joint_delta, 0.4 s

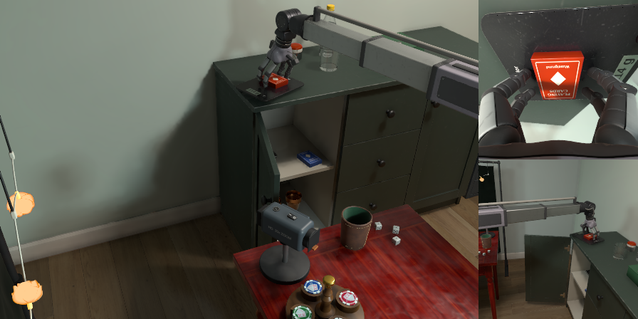R joints 57 219 236 1 -74 -94, 604 -834 858, 17 -21 -96, 79 61 0, 88, tips 18 -50 147, 18 54 146, -18 49 146, -18 -49 147. Torso joints 765. Camera 822 876 1638, -4 -83 -56, -100 5 -1

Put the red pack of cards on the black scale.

R503465465513624493495t500501500i500496500m500500500r500499500
